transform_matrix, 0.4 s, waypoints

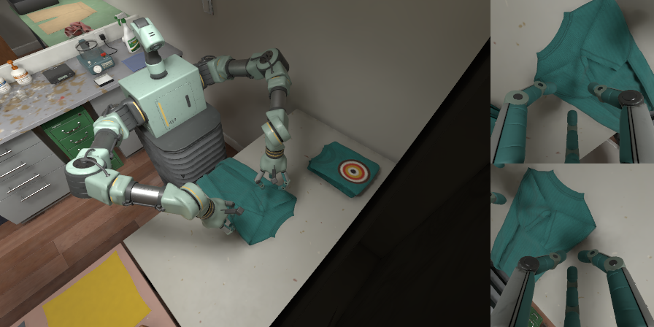R 590 -159 122, 7 37 -92, 20 -91 -36, 22, tips 0 -19 147, 16 9 147, -16 9 147. L 588 52 120, 5 -10 -99, -29 -95 9, 55, tips 0 36 146, 31 -18 147, -31 -17 147. Base. Camera 932 -343 901, -48 39 -78, 68 73 -6
right matrix: 0.978 0.197 0.067 0.590 0.158 -0.914 0.375 -0.159 0.135 -0.356 -0.925 0.122; gripper: 0.022; thumb: 0.000 -0.019 0.147; index: 0.016 0.009 0.147; middle: -0.016 0.009 0.147
left matrix: 0.957 -0.285 0.047 0.588 -0.279 -0.955 -0.105 0.052 0.075 0.087 -0.993 0.120; gripper: 0.055; thumb: 0.000 0.036 0.146; index: 0.031 -0.018 0.147; middle: -0.031 -0.017 0.147
base: 0.000 0.000 0.000

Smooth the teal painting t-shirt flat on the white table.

right matrix: 0.977 0.204 0.066 0.586 0.158 -0.893 0.422 -0.164 0.145 -0.401 -0.904 0.112; gripper: 0.030; thumb: 0.000 -0.024 0.147; index: 0.021 0.012 0.147; middle: -0.021 0.011 0.147
left matrix: 0.927 -0.375 0.026 0.593 -0.373 -0.926 -0.060 0.027 0.046 0.046 -0.998 0.082; gripper: 0.056
